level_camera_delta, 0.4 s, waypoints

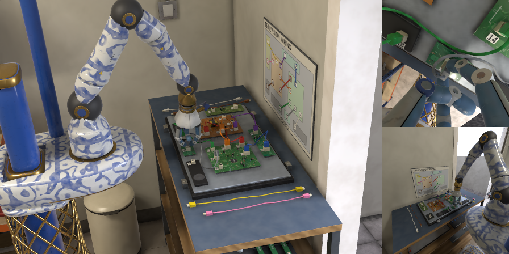R -77 984 1652, -7 98 16, 21 17 -96, 20, tips 0 29 102, 14 2 149, -11 2 148. Base. Camera 1053, -3 49 87, 100 6 0

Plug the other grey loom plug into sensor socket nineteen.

R500502502478500497485t500500500i486500495m512500495 B500500500
